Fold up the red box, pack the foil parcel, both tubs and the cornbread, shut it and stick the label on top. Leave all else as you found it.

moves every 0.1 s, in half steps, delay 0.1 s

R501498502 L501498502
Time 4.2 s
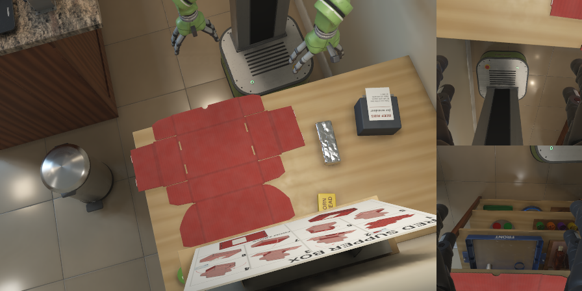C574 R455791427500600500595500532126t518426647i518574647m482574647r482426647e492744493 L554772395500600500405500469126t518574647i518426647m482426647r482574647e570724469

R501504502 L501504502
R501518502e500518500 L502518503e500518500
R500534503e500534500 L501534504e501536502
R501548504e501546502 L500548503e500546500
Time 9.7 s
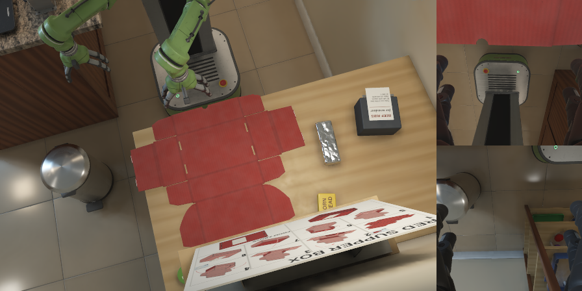C574 R352810412500600500596500527126t518426647i518574647m482574647r482426647e392763476 L449791376500600500404500474126t518574647i518426647m482426647r482574647e469743449

R491494442t500509500i500491500m500491500r500509500 L534496479490500487500t500491500i500509500m500509500r500491500
R488492427494500499500t500512500i500488500m500488500r500512500 L558492457483502478500t500488500i500512500m500512500r500488500
R489492426494500499500t500510500i500489500m500489500r500511500 L582488436475504466500t500489500i500511500m500511500r500489500
R494492429493500498500t500508500i500489500m500489500r500511500 L604478419469506456500t500492500i500511500m500511500r500489500
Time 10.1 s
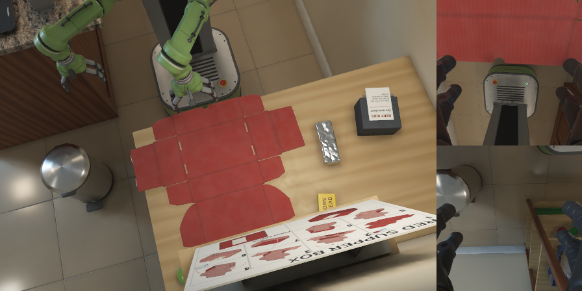C574 R351809400501600498596500527111t518436647i518563647m482563647r482437647e388763469 L458790369512599492404509474112t518564647i518436647m482436647r482564647e470743448

R500488433493500498500t500506500i500491500m500491500r500509500 L617462410464508449500t500494500i500511500m500511500r500489500
R506486435492500499500t500505500i500496500m500496500r500504500 L622446409464510445500t500495500i500511500m500511500r500489500
R513482438490500500500t500504500i500501500m500501500r500499500 L617432410464512442500t500495500i500511500m500511500r500489500
R523480440489500498500t500504501i500487500m500487500r500513500 L610418410466514441500t500493500i500511500m500511500r500489500
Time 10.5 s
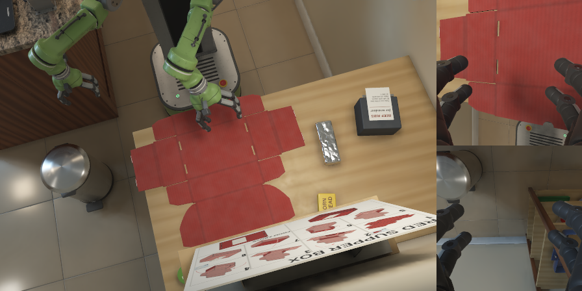C574 R351807385502600494596500527094t518444647i518555647m482555647r482445647e382762458 L483781349544584468411537474091t518556647i518449647m482449647r482551647e471743444

R531478442488500497500t500498500i500499500m500499500r500501500 L600406413466518438500t500492500i500511500m500511500r500489500
R538476444488500497500t500501499i500499499m500499499r500501499 L589394416468522434500t500491500i500512500m500512500r500488500
R542476446488500497500t500501499 L579384418470524433500t500491500i500510500m500510500r500490500
R543474448488500497500 L562374419474528429500t500491500i500505500m500505500r500495500
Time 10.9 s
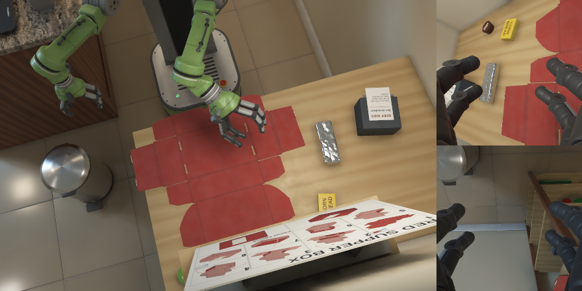C574 R358803373504599486596500527090t518445647i518552647m482552647r482448647e381761452 L504760330568549446431567473068t518546647i518462647m482462647r482538647e473743440

R543474448488500497500i500501500m500501500r500499500 L544370419476532425500t500492500i500503500m500503500r500497500
R545476446488500497500 L523374420481536422500t500500499i500502500m500502500r500498500
R544476445488500497500 L504384425488540421500t500492499i500516497m500516497r500485497
R544478445488500497500 L483404430496542421500t500498500i500501500m500501500r500499500
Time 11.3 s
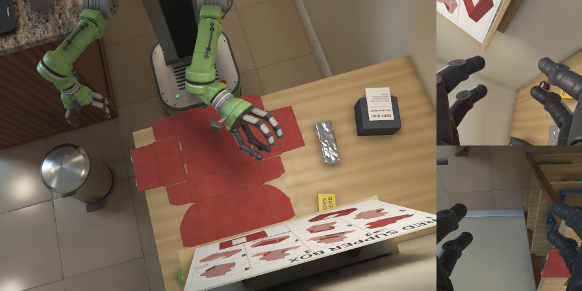C574 R367798361506597478596500527090t518447647i518553646m482553646r482447647e381760447 L512733312567503426468591474057t518539647i518467647m482467647r482533647e476742435

R545482446489500496500 L471428434501544422500t500495500i500498500m500498500
R545486446489500496500 L460462440511546424500t500498500
R544486445488500497500 L456490448519544426500t500498500
R544490445488500497500 L460524457528542427500
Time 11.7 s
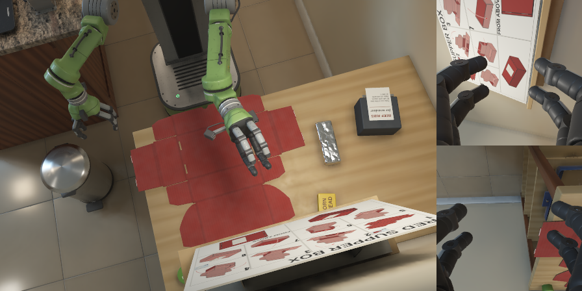C574 R376795348508595471596500527090t518447647i518553647m482553647r482447647e382759441 L504720298536478409513597482050t518534646i518468647m482468647r482532647e481741432

R544492445488500497500 L468554467534542429500
R544496445489500498500 L482582479542540433500
R545498444489498498500 L496606491549536436500
R545502444488498497500 L517628510557532440500e538440487
